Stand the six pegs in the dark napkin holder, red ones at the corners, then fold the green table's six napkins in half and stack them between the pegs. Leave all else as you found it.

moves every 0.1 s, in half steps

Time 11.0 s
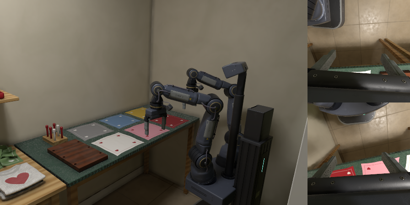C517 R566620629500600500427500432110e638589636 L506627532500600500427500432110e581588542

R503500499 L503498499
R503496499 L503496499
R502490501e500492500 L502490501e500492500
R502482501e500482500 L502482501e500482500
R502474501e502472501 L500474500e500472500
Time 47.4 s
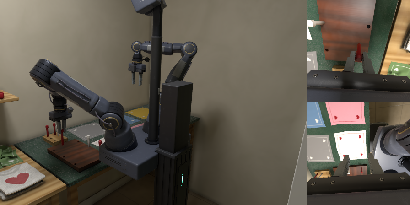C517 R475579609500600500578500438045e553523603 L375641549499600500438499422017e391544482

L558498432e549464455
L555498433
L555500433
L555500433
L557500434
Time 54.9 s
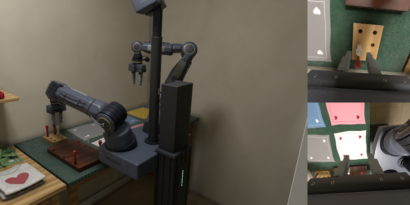C517 R475579609500600500578500438045e554524603 L346650604501600500438500422036e380576534

L501550498
L501536498
L501518498
hold
hold
hold
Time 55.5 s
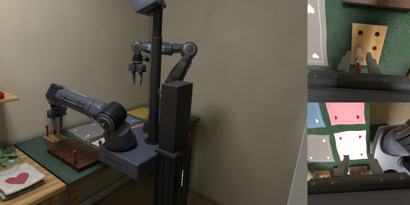C517 R475579609500600500578500438045e554524603 L346656603500600500438500422036e379580534

L501498498500500500464
hold
hold
hold
hold
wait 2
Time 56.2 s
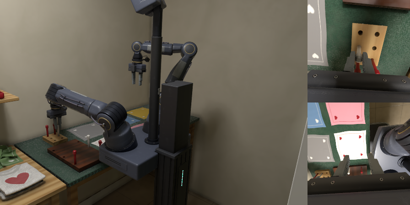C517 R475579609500600500578500438045e554524603 L346656603500600500438500422017e379580534

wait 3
L501484498
L501468498
L501448498
L503438495e504472493
L510438483e499468478
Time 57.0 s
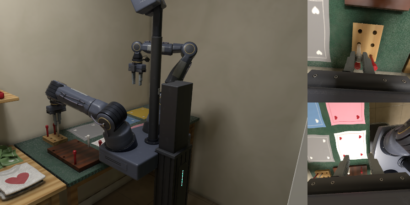C517 R475579609500600500578500438045e554524603 L346647603500600500438500422017e380575533

L518450467e495464459
L526470446
L534488429
L540498419
L541498417
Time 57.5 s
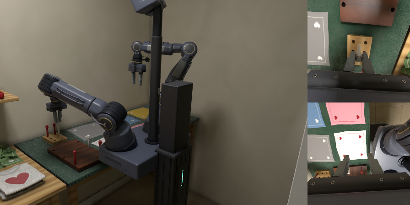C517 R475579609500600500578500438045e554523603 L353641589500600500438500422017e378564517

L542498420e505466423
L543498419e508466425
L540498419e514466428
L540498419e519464432
L542500420e524466435
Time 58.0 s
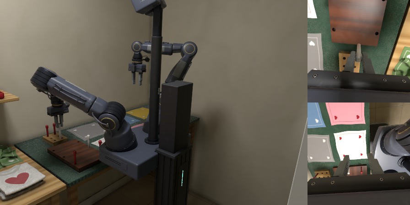C517 R475579609500600500578500438045e553523603 L363641569500600500438500422017e382554498

L542498420e528464435
L539498421e532466440
L540498419e537464440
L543500419e543464442
L542500420e545464446
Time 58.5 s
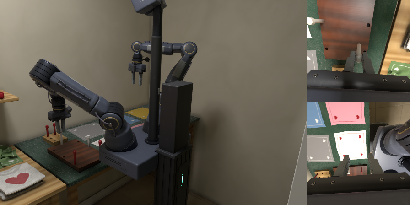C517 R475579609500600500578500438045e553523603 L374641549500600500438500422017e391545482

L539506425e543470453
L533514436e534478464
L522528457e514494481
L512536477e494510494
L505534491e483518501
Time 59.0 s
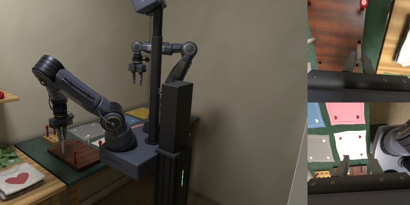C517 R475579609500600500578500438045e553523603 L380646535500600500438500422017e397541475

L504528498
L503514499
L503506499
hold
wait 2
L500500500
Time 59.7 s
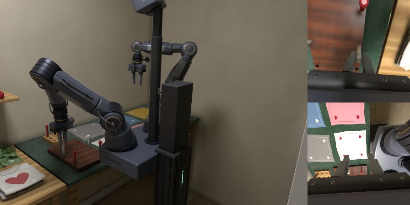C517 R475579609500600500578500438045e553523603 L381650535500600500438500422017e394543475

L498504499
L500508500
L501510498
L503510499
L503510499
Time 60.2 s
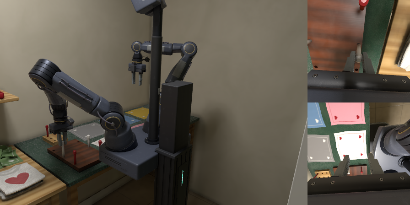C517 R475579609500600500578500438045e553523603 L380652535500600500438500422017e393545475

L502510501
L502510501
L501510498
L501510498
L501510498
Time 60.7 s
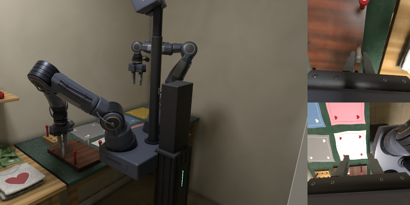C517 R475579609500600500578500438045e553523603 L380655535500600500438500422017e392546476

L503510499
L503510499
L503508499
L501498498
hold
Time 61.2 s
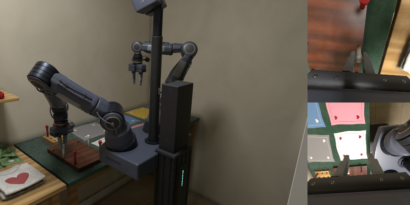C517 R475579609500600500578500438045e553523603 L380657535500600500438500422017e391547477

hold
hold
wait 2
L503498499499500502519
hold
hold
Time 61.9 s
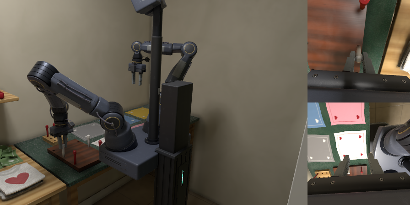C517 R475579609500600500578500438045e553523603 L381657535500600500438500422025e391547477

hold
hold
hold
hold
hold
